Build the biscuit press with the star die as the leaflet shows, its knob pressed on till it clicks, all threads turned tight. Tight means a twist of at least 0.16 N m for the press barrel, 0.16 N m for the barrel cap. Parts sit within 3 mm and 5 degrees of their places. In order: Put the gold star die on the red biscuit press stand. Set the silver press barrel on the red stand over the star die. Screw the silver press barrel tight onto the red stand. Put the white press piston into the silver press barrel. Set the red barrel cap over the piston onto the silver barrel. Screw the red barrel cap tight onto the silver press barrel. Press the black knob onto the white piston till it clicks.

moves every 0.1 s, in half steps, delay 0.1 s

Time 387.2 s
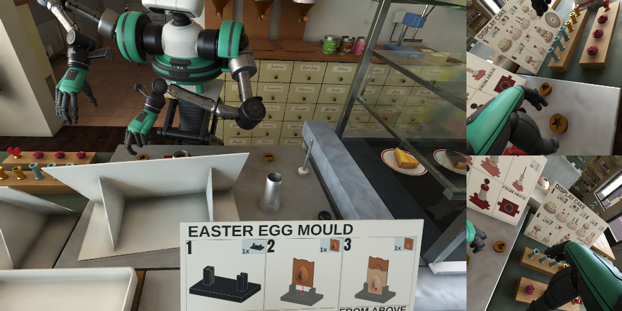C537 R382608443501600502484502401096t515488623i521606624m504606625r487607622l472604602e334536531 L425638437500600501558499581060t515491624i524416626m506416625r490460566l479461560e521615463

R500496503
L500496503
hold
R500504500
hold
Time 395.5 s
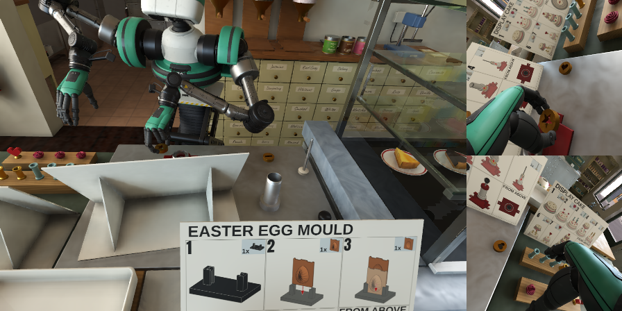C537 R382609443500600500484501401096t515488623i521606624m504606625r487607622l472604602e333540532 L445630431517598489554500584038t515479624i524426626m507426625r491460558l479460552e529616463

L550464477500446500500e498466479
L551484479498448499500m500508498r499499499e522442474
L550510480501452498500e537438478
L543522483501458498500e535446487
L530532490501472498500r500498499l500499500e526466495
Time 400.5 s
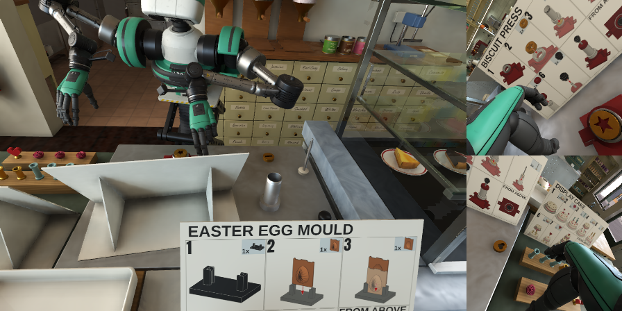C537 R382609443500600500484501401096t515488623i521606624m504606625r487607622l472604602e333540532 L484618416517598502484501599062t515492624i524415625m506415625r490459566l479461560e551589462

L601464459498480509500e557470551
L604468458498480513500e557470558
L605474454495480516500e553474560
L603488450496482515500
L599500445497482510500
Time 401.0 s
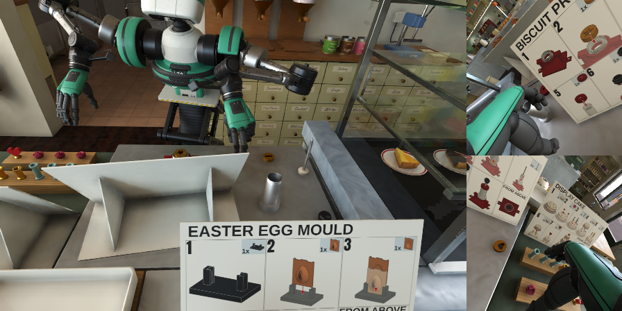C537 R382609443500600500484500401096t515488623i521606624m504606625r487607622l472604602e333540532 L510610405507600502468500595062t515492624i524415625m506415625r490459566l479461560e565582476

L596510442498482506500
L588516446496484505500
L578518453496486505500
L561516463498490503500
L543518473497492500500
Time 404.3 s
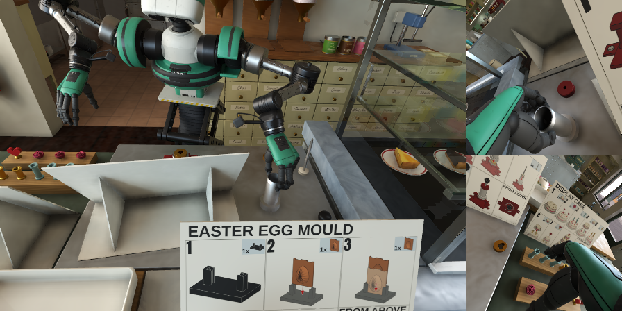C537 R382609443500600500484501401096t515488623i521606624m504606625r487607622l472604602e333540532 L537627388500600500453500588037t515478624i524425625m506426625r490460563l479460556e570584484

L493480510500496500500r500500497l500500498
L483462520500492500500t502475493l500500498
L466444535500488500500
L450436550500482500500r500499497l500499498
L437430560500478500500
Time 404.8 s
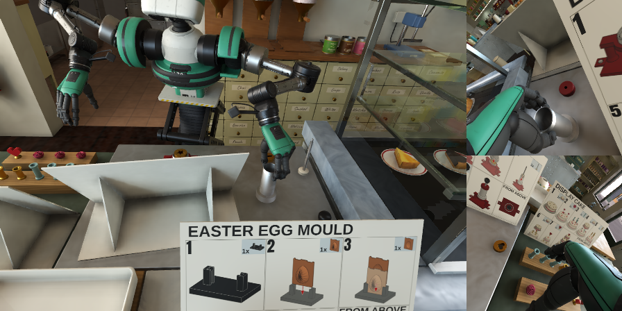C537 R382609443500600501484501401096t515488623i521606624m504606625r487607622l472604602e333540532 L533619393500600500448500585037t515479624i524426626m506427625r490460559l479460553e570583484

L431430565500476500500
L425434566503474500500
L425440563503474500500r499499499l500499499e464488448
L429454551502478501500e469458454
L438468536500482500500e475426466
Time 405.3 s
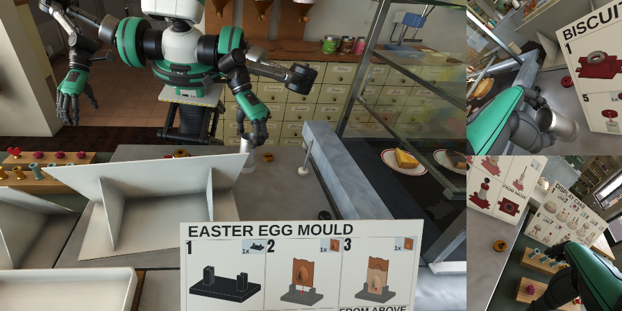C537 R382609443500600501484501401096t515488623i521606624m504606625r487607622l472604602e333540532 L515603408500600499431500572037t515479624i524426626m506427625r490458557l478459551e565582475

L446476529503482500500r500498499e476416472
L438478526503480500500e461404468
Re503496500 L420488527502476501500e443406459
L401494525500472500500e418406453
L391504528500468500500e403420449
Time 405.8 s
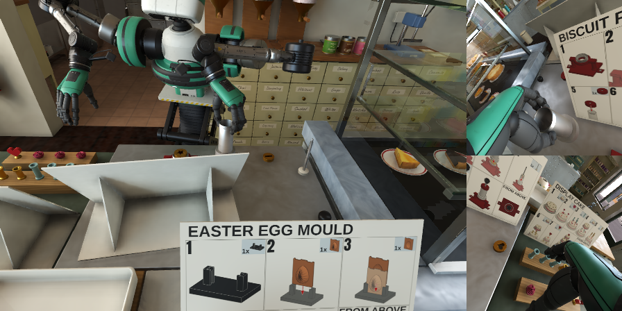C537 R382609443500600500484500401096t515488623i521606624m504606625r487607622l472604602e333539532 L498599416499600499419500558037t515479624i524426626m506427625r490457556l478458551e556561467

L390506527500466500500e389434451
Re497506500 L391510528500466500500e385444460
L400512527500468500500e386446474
L414514525499472502500e397452487
L433514519499478502500e417460497
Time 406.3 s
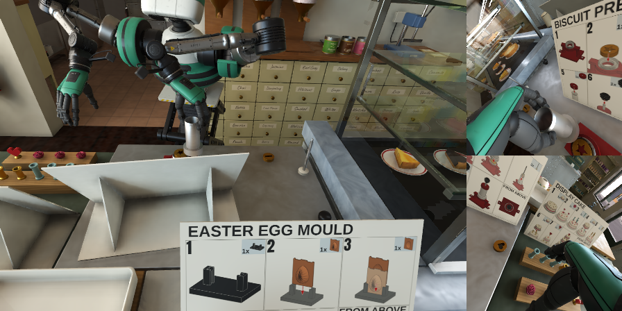C537 R382609443500600501484501401096t515488623i521606624m504606625r487607622l472604602e333540532 L471602422500600499406501533037t515479624i524426626m506427625r490457556l478458551e529545456

L452516514499484502500e436470502
L471512508502490501500e459480504
L488506503
L497500500
hold
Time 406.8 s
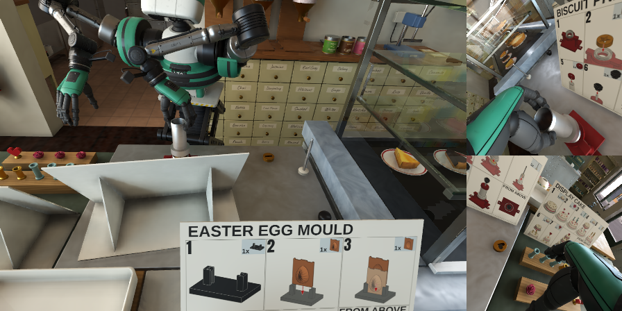C537 R382609443500600501484501401096t515488623i521606624m504606625r487607622l472604602e333540532 L462605425500600499403500523037t515479624i524426626m506427625r490457556l478458551e515538456

hold
hold
hold
L499502502
L498504503e492496501
L496508505501500498500e488492503
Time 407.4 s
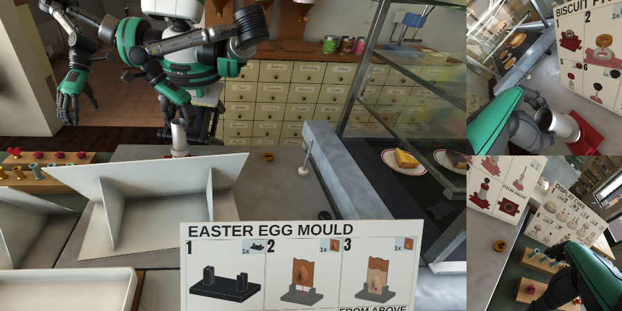C537 R382609443500600500484501401096t515488623i521606624m504606625r487607622l472604602e333540532 L462605425500600500403500523037t515479624i524426626m506427625r490457556l478458551e515538456

L496508505e488492503
L499510502e490494503
L500510500e490494503
L500510500e493496502
L499510502e493496502
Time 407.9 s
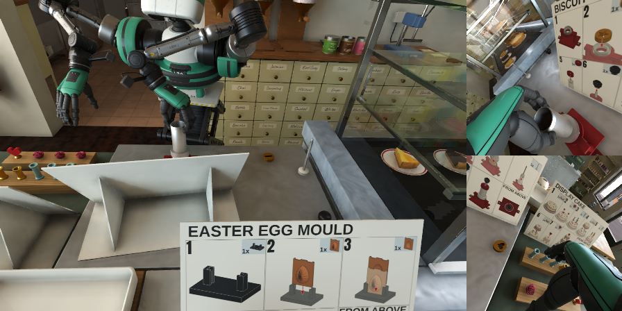C537 R382609443500600501484501401096t515488623i521606624m504606625r487607622l472604602e333540532 L461608425500600500403500523037t515479624i524426626m506427625r490457556l478458551e513536457

L502510501e493496502
L502510501e493494502
L499510502e493494502
L500498500e498502499
hold
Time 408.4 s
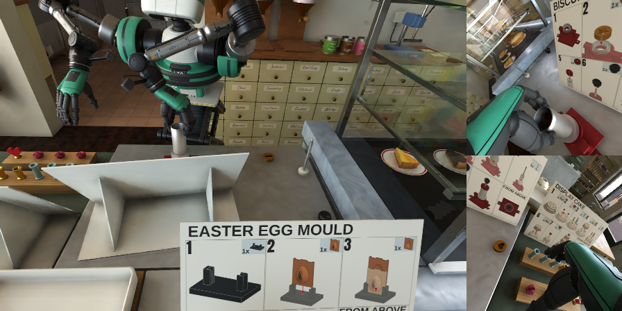C537 R382609443500600500484500401096t515488623i521606624m504606625r487607622l472604602e333540532 L461610425500600500403500523037t515479624i524426626m506427625r490457556l478458551e511535458

hold
hold
hold
hold
L499498502500510500500
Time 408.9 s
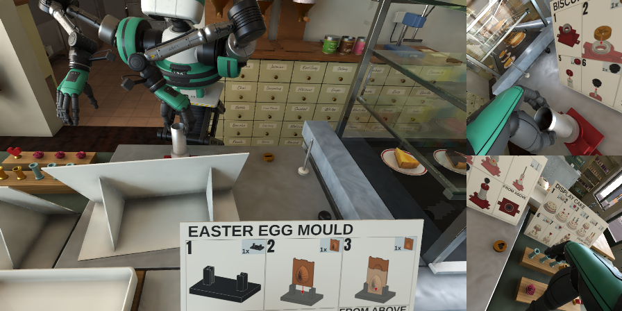C537 R382609443500600500484500401096t515488623i521606624m504606625r487607622l472604602e333540532 L461609425500600500403500523037t515479624i524426626m506427625r490457556l478458551e512536457

L500498503500522500500
L502500501500542500500
L502500501500562500500t500475493
L502500501500586500500e558492516
L502500501502604501500
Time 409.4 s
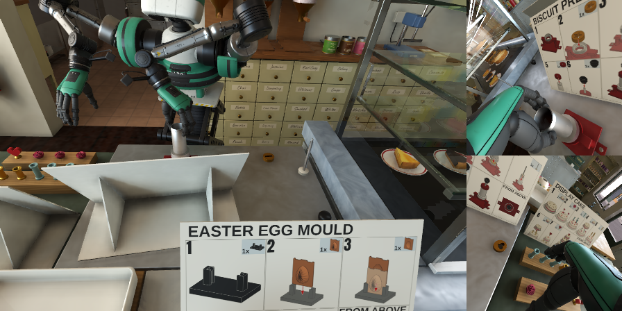C537 R382609443500600500484501401096t515488623i521606624m504606625r487607622l472604602e333540532 L461609425501600500416501554037t516479624i523426626m506427625r490457556l478458551e516535458

L502500501502614501500e596504529
L500500503502616501500
L500502503500616500500e612532537
L500502503502616501500
L499502504502616501500e601556541
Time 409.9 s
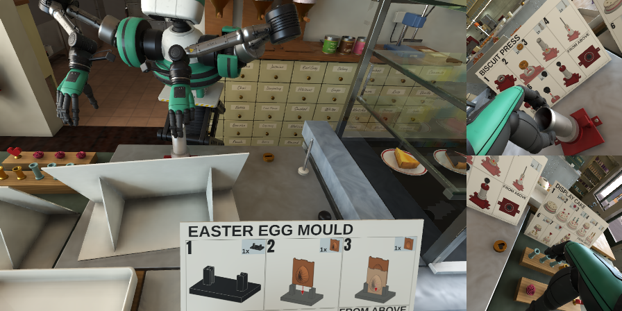C537 R382609443500600501484501401096t515488623i521606624m504606625r487607622l472604602e333540532 L462609425501600499498501600037t514479624i523426626m506427625r490457556l478458551e540537465

L499502504502612501500
L499502504502606501500
L499502504502598501500t504476494m500513496
L498502503503596502500
L498500503504596501500e508556483
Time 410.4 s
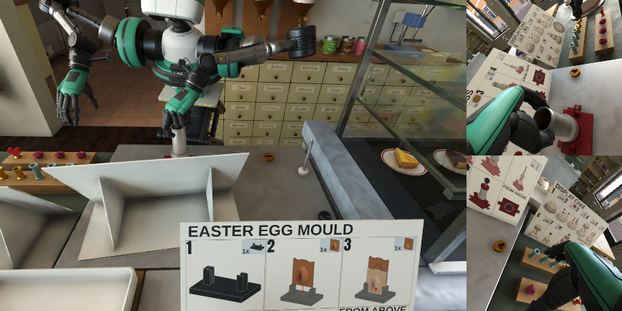C537 R382609443500600501484501401096t515488623i521606624m504606625r487607622l472604602e333540532 L462609424501600498578501563037t513479624i523426626m506426625r490457556l478458551e558551473

Re499500502 L498500503504598501500e494570468
L499500502503606500500
L499500502504612501500t505474493i499513497
L498500503503616500500
L498500503503618500500e421516438
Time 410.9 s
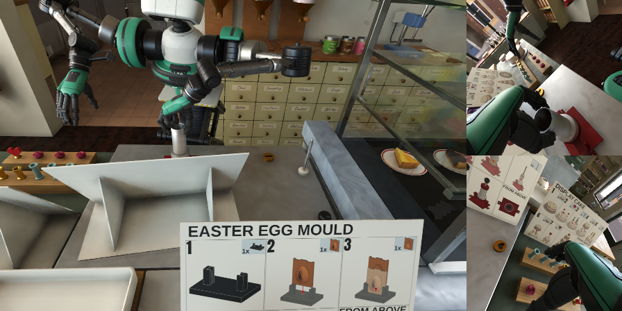C537 R382609443500600500484500401096t515488623i521606624m504606625r487607622l472604602e333540532 L462609424500600499598500479037t514480624i523427626m506428625r490457556l478458551e555563465

L498498503503618500500
L499498502503618500500e403502447
L499498502501618498500e400490457
L499498502501616498500e402486467
L499498502500616497500e405486473
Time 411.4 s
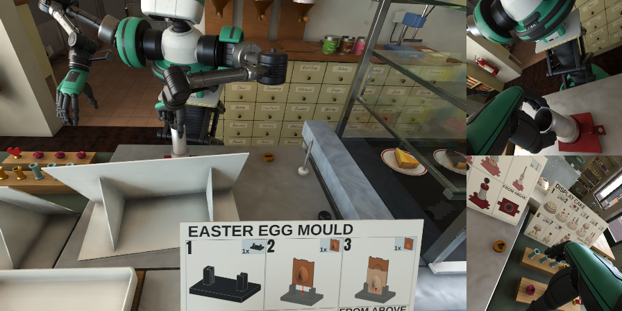C537 R382609443500600500484500401096t515488623i521606624m504606625r487607622l472604602e333540532 L461610424499600500534500406037t515480625i524427625m506428625r490457556l478458551e534565452

L499498502501614498500e416476485
L499498502500600497500e432454497
L500498500500578497500e448440506
L502498501500546497500
hold
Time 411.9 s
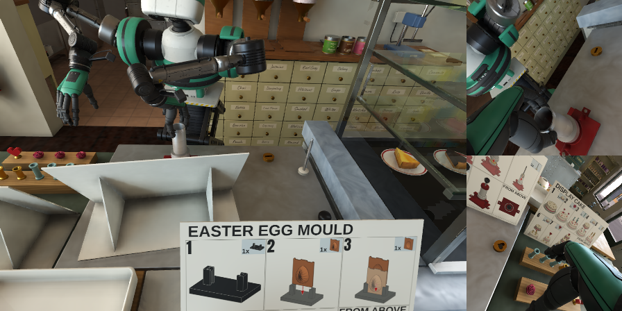C537 R382609443500600501484501401096t515488623i521606624m504606625r487607622l472604602e333540532 L461610425499600501454500411037t517480624i524427626m506428625r490457556l478458551e515557448

hold
Lt500474493i499514497m500510497
hold
Lt500487498i499507499m500505499
L500498500t501500500i499500500m500501500
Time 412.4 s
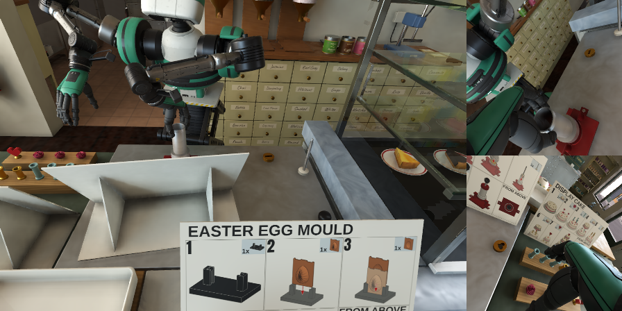C537 R382609443500600500484501401096t515488623i521606624m504606625r487607622l472604602e333540532 L461610425500600500451500413037t516480624i524427626m506428625r490457556l478458551e514555449

L500498500500496500500t501501500i499499500m500499500
L500498500500492500500t501501500i500498500m500499500
L500500500500476500500t500501500i500498500m500498500e509498502
L500500500500456500500t501502500i500497500m500498500
L503500500498430499500t500507500i500495500m500494500r500502504l500501503e538500506
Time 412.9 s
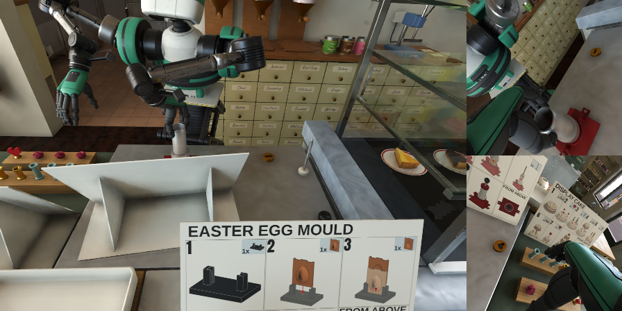C537 R382609443500600500484501401096t515488623i521606624m504606625r487607622l472604602e333540532 L461610425500600500461500408043t516482625i524424626m506425626r490457556l478458551e514555449

L503500500497406500500t499506500r500501503
L503500500499390502500t499503500i500498500r500502507l501502506e580494520
L502500501499384502500r500500504l500501503
L502498504500382500500t499499500r500500504l500500503e598492536
L502498504499382502500r500500502l500500502
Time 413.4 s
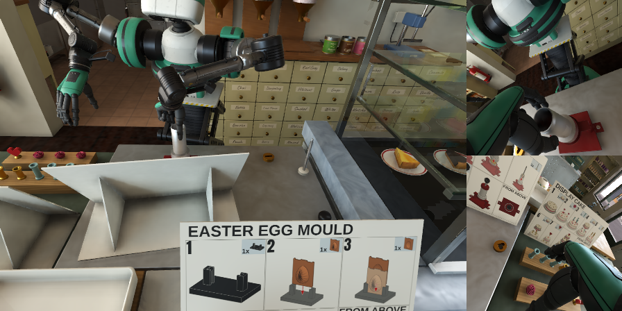C537 R382609443500600501484501401096t515488623i521606624m504606625r487607622l472604602e333540532 L461610424501600500544499410053t516487625i524420626m506420626r490459562l478460556e529555452

L500498503499382502500r500500502e597484558
L500500503499382502500
L500500503499382502500r500501501l501500501e573474565
L500500503497384500500r500501501
L499498502497392500500e537448561
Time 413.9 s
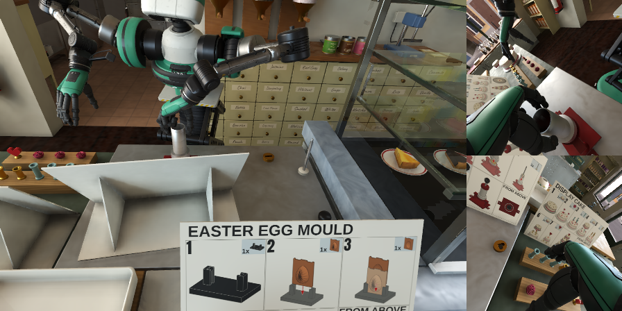C537 R382609443500600501484501401096t515488623i521606624m504606625r487607622l472604602e333540532 L462610425501600500599499490052t515487625i524420626m506420626r490459565l479460559e551551465

L499498502498406503500r500501501l500501501
L499498502497416500500
L500502503498422499500r500500501e488448526
L500500500498422499500e486468512
L500500500497422500500e488490496
